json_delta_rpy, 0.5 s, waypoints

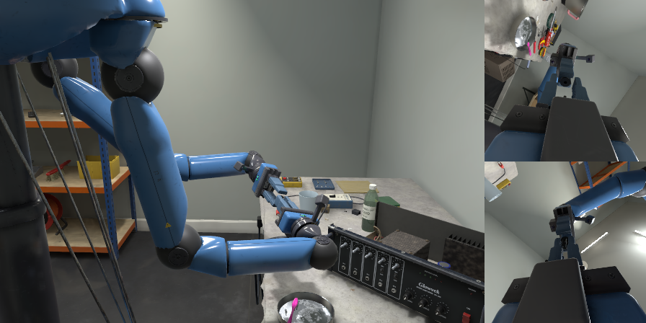R 486 -235 976, 41 90 17, -89 35 29, 13. L 496 -211 980, -40 -90 -17, 21 -27 94, 32. Base. Camera -277 -909 1393, 65 71 -28, 74 -67 0

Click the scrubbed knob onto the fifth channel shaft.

{"right": {"position": {"x": -9.5, "y": -25.2, "z": -5.0}, "rotation": {"roll": 0.0, "pitch": -0.1, "yaw": 0.0}, "grip": 0.00}, "left": {"position": {"x": 6.4, "y": 15.9, "z": 4.0}, "rotation": {"roll": 0.0, "pitch": -0.1, "yaw": 0.0}, "grip": 0.36}, "base": {"forward": -0.1, "left": -0.6, "turn_left": 0.0}}
